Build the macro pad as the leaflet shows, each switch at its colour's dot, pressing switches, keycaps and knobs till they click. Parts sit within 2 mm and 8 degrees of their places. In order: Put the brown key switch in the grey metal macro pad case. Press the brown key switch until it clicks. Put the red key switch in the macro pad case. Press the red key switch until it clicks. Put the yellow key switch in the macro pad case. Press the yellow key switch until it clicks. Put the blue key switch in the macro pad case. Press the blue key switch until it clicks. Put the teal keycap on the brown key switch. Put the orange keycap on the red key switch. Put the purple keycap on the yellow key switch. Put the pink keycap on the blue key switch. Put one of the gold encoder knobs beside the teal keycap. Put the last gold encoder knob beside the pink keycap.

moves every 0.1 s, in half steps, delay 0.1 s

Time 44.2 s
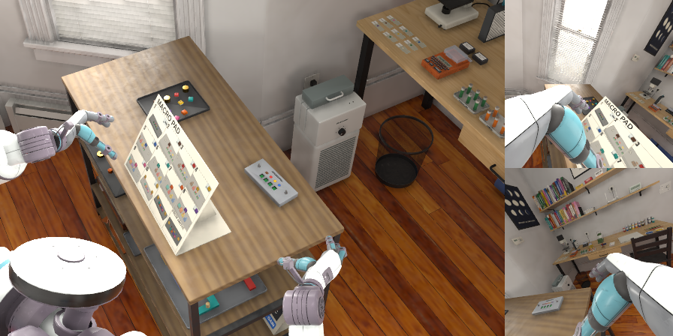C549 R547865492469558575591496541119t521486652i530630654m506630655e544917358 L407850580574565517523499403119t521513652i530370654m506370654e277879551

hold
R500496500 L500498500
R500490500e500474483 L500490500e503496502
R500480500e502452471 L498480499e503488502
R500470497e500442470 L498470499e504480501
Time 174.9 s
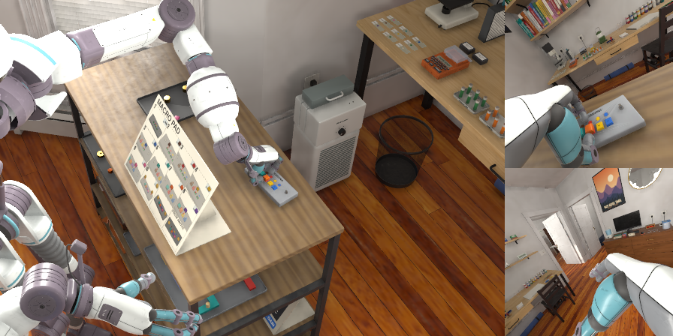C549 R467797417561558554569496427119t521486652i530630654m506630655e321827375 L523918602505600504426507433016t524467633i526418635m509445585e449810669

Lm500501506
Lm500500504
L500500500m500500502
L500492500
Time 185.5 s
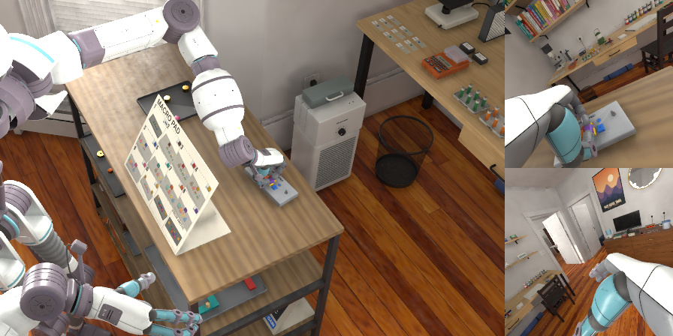C549 R467797417561558554569496427119t521486652i530630654m506630655e321827375 L526918598505600505426507433004t524461634i527428636m509445581e453807664

hold
hold
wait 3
L502508501t502493497i501506497
L502512501t502489495i502509495
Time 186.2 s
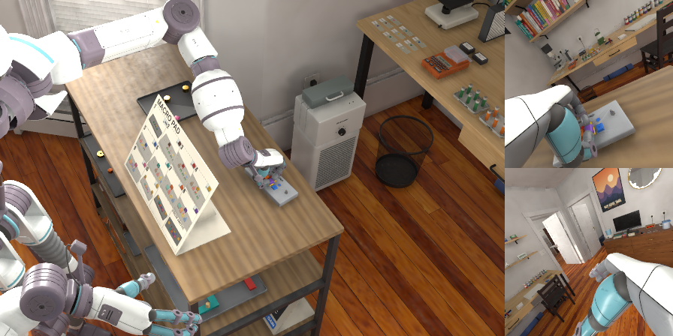C549 R467797417561558554569496427119t521486652i530630654m506630655e321827375 L526918598505600505426507433004t524461634i527428636m509445581e453807663

L502516501t502488495m500499499
L502520501m500499498
L502520501
L502522501i501510495
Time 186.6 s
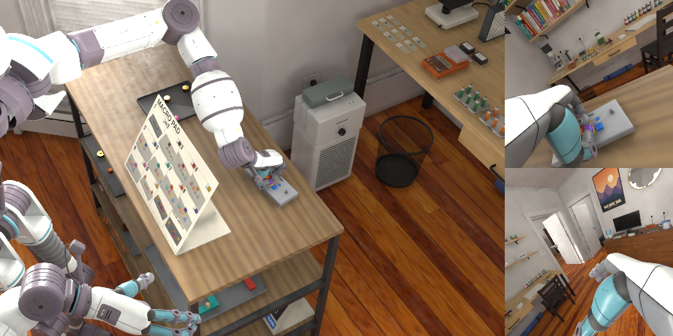C549 R466797417561558554569496427119t521486652i530630654m506630655e321827375 L526919598506600504426507433004t524461632i527428635m509444580e453808663

hold
L502518504
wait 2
L502512504e505498496
L502508504e504494498
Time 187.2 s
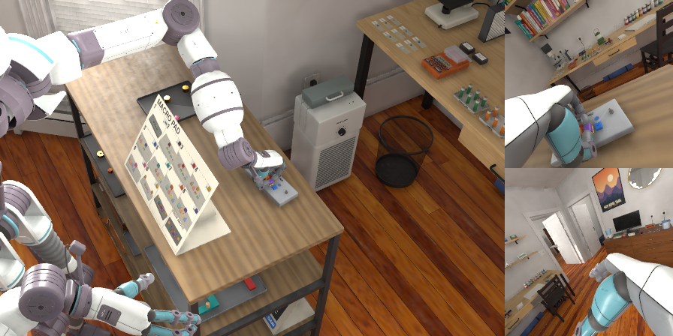C549 R466797417561558554569496427119t521486652i530630654m506630655e321827375 L526919598506600504426507433004t523460632i527427635m509444579e453808663

L502502504
L502498504
L500498503
L500498503
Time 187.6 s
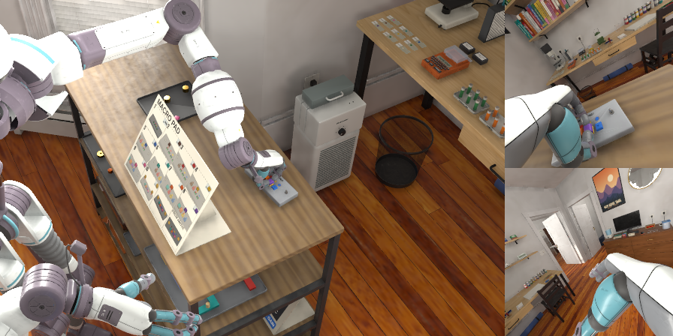C549 R467797417561558554569496427119t521486652i530630654m506630655e321827375 L526919598505600504426507433004t523461633i527428636m509444579e454807663

hold
hold
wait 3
L500498503t501494498i501505497
Lt500499500i500501500
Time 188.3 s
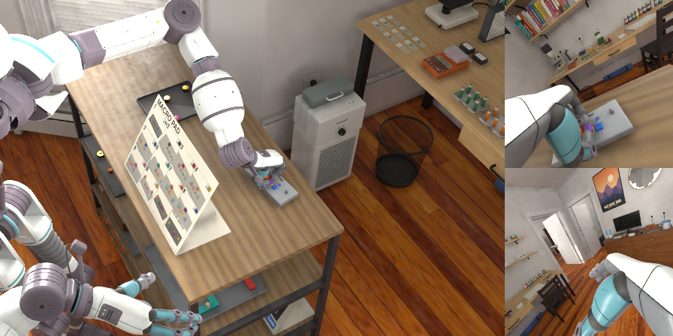C549 R467797417561558554569496427119t521486652i530630654m506630655e321827375 L526919598505600505426507433004t524461633i527428636m509444579e454807663

Lt500501500i500499500
hold
Lt500501500i500498500
Lt500502500i500498500
Lt500506500i499495500m500500501
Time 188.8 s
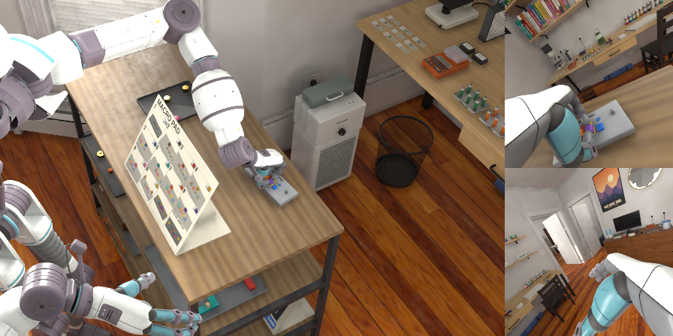C549 R467797417561558554569496427119t521486652i530630654m506630655e321827375 L526918598505600505426507433006t524462633i527427636m509444579e454807663

Lt500509500i499491499m500501506
Lt500505500m500500507
Lt501500500m500500507
Lt501497500m500500507
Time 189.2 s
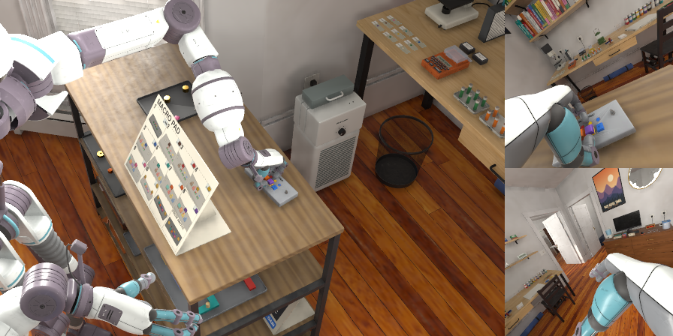C549 R467797417561558554569496427119t521486652i530630654m506630655e321827375 L526919598505600505426507433016t524469633i526420635m509445583e454807663

L500500500t500497500m500501506
L500492500
L500480500
L499464504
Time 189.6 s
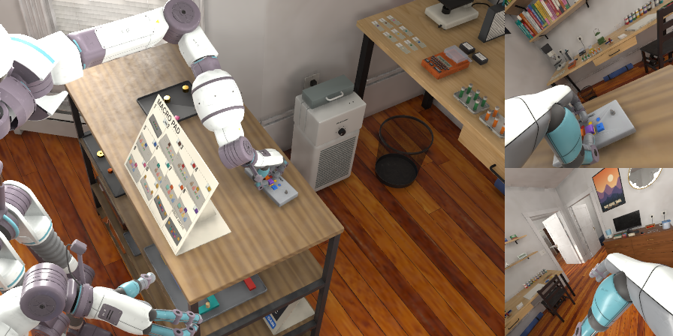C549 R467797417561558554569496427119t521486652i530630654m506630655e321827375 L526918598505600505426507433015t524467633i526417635m509446592e453807663

L495446514
L487442538496504499500e458472553
L473450570488508496500e423476587
L461468593479510492500e386492612
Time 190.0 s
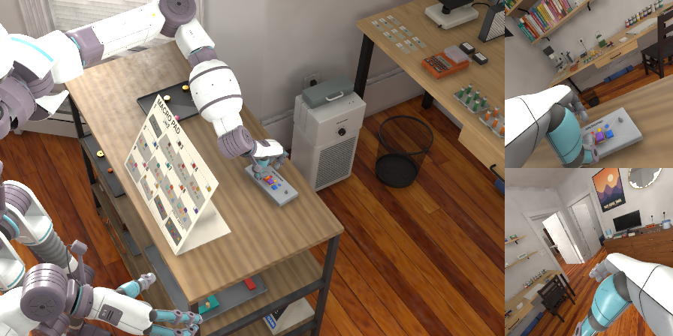C549 R467797417561558554569496427119t521486652i530630654m506630655e321827375 L526908601506600503425507434015t524466633i526417635m509446592e449803670

L455482601472510487500e360506620
L453492600469512482500e346512613
L452500594468512479500
L451502593470512477500
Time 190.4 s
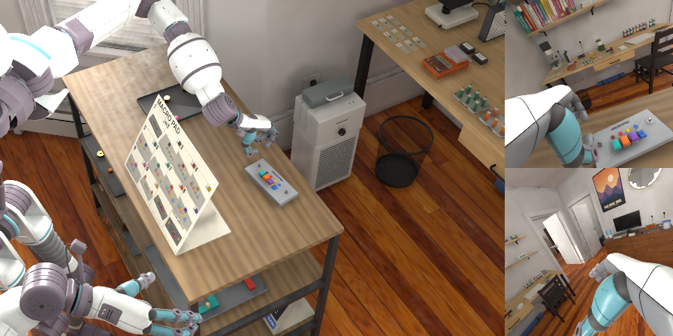C549 R467797417561558554569496427119t521486652i530630654m506630655e321827375 L517903620514598485421502439014t524466633i526417635m509446592e422803693

L445504594474514475500
L437504595481516476500e344508556
L430506595490516477500e350508541
L426506592497514480500
